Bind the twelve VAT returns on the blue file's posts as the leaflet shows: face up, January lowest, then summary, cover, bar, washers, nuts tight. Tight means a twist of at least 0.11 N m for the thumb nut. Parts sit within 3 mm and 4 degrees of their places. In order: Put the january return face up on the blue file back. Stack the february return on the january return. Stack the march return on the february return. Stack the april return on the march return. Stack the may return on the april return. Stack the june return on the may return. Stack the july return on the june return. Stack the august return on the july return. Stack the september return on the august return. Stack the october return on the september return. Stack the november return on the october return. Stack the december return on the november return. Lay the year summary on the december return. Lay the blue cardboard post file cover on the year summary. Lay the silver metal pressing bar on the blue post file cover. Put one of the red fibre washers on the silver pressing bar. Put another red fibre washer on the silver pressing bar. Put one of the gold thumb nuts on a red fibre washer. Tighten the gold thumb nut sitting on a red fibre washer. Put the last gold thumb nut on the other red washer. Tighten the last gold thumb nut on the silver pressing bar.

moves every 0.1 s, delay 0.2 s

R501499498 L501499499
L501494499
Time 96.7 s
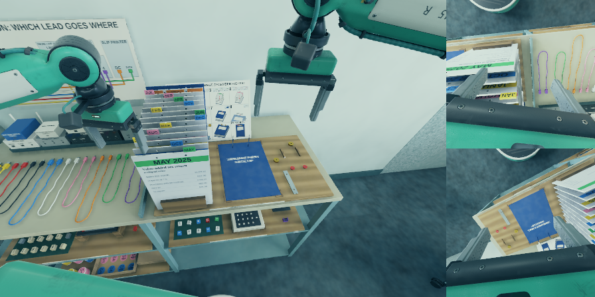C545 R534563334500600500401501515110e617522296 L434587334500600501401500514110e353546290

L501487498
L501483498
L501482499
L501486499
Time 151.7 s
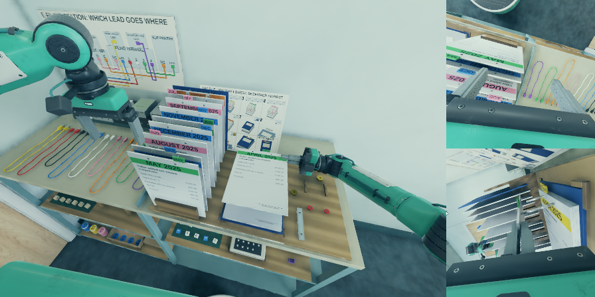C545 R560647379403504524500599487004e627607282 L434580333500600501401500514110e353544290

R501507500
R500505500
R500503498501501500500
R500502496503501500500e500500501
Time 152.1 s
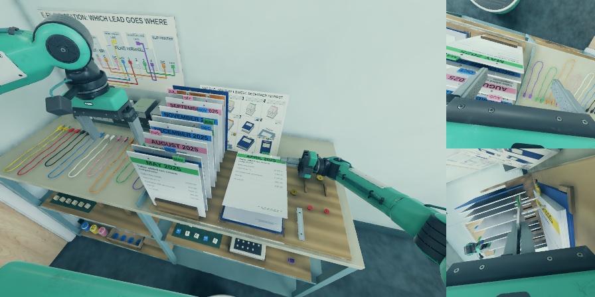C545 R560651380403503523500599487004e624609283 L434580333500600501401500514110e353544290

R500501497509500498500e498501501
R500501499513500497500
R500500499509500499500
R500499499503500501500
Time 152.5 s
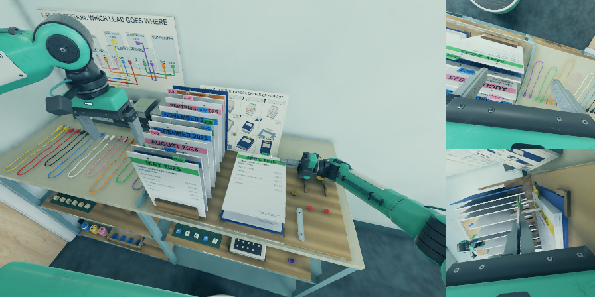C545 R560653379403504524504600497004e624610283 L434580333500600501401500515110e353544290

hold
hold
R500498499500500500540
R500498499500500500540
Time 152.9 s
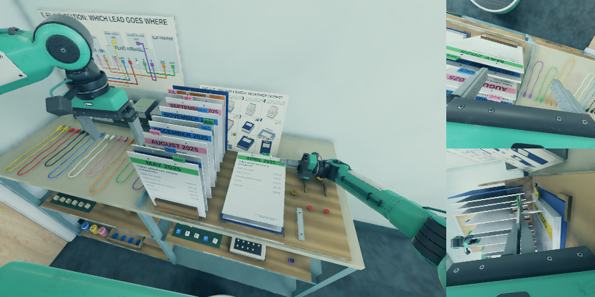C545 R560654379403503524504600503004e624611283 L434580333500600501401500514110e353544290

R500499499500500500540
R500499499500500500530
hold
hold
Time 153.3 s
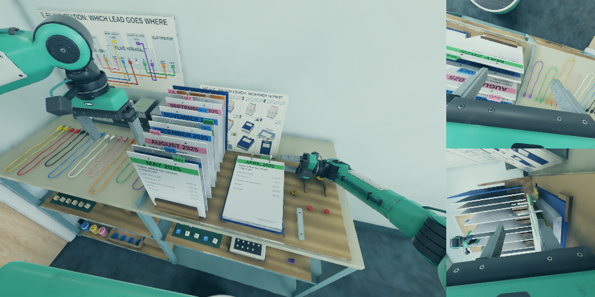C545 R560653379403504524505600503066e624611283 L434580333500600501401500514110e353544290

hold
hold
R502499498
R506498497
R512498496
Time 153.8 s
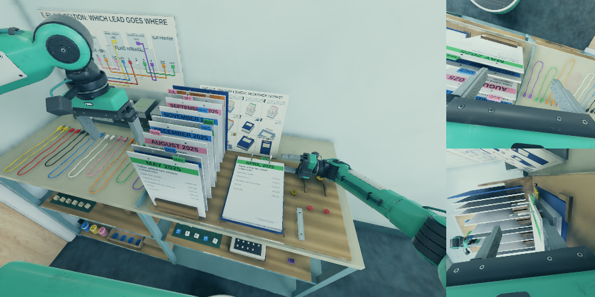C545 R560653379403504524505600503068e624611283 L434580333500600501401500514110e353544290

R518498494
R519499494
R514499495
R508496497501500500496
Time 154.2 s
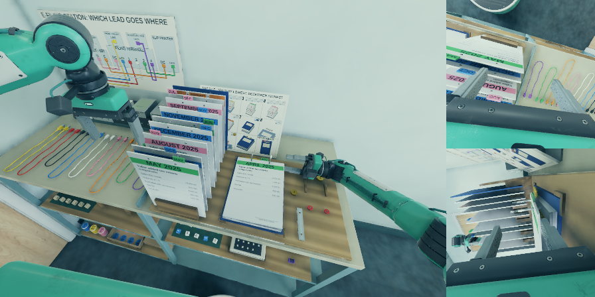C545 R566653378403504524505600503068e626610281 L434580333500600501401500515110e353544290

R505490498503500500500
R503481497506500499490
R502471495510500497500
R494467489514500496495
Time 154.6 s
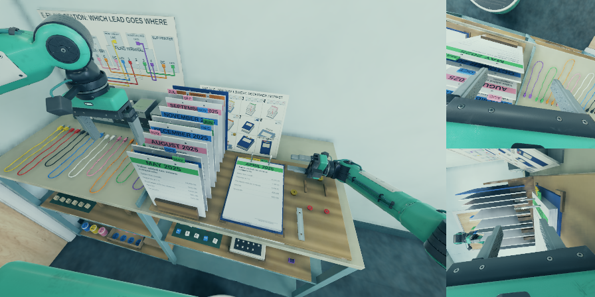C545 R569650377403503524505600506054e628609280 L434580333500600501401500514110e353544290

R480471481516499496500e517491485
R469477476517499496496e514496484
R465478474518499496500e511500484
R463479473518499497496e508502485
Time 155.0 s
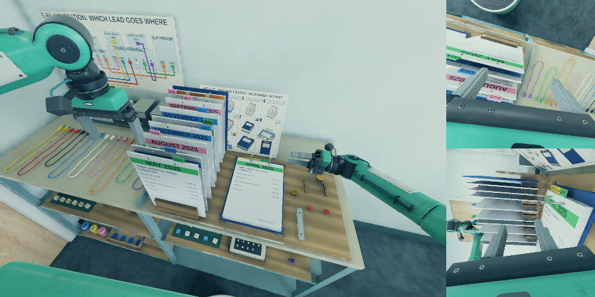C545 R563638371403504525511596527044e635605274 L434580333500600501401500515110e353544290

R463479473518500497500
R463479473518500496496
R464479473517499496500
R464479473517499496496
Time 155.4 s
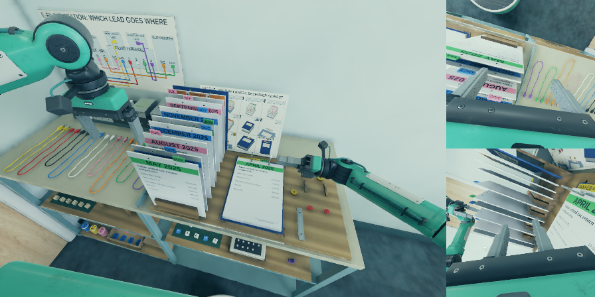C545 R547629360403502525516584552036e640605266 L434580334500600501401500514110e353544290

R463479473518499496500
R463479473518499496496
R463479473518499496500
R463479472518500497496
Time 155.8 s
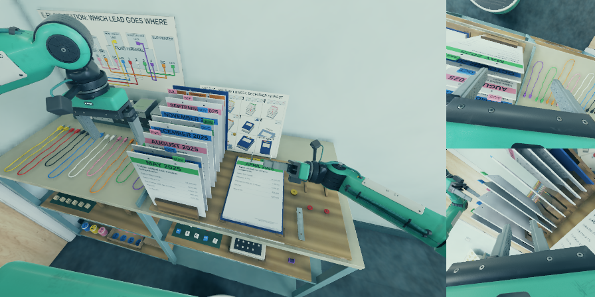C545 R531620348403502524520566573028e641606263 L434580334500600501401500515110e353544291

R464479472517500497500
R464479473517499496496
R463479473518499496500
R463479473518499496496
